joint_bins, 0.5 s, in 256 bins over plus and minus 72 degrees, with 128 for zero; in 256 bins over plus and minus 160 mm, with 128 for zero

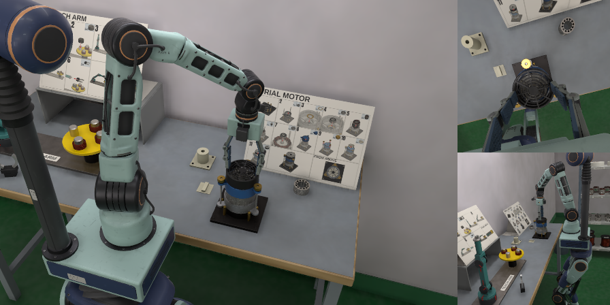R joints -13 14 -56 118 14 55 -51, 343 -234 202, 1 0 -100, 1 -100 0, 84. Torso joints 385. Base. Camera -639 -455 1057, 75 21 -63, 29 -96 3

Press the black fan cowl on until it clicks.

131 131 130 129 131 125 125 155 128 128 128 128
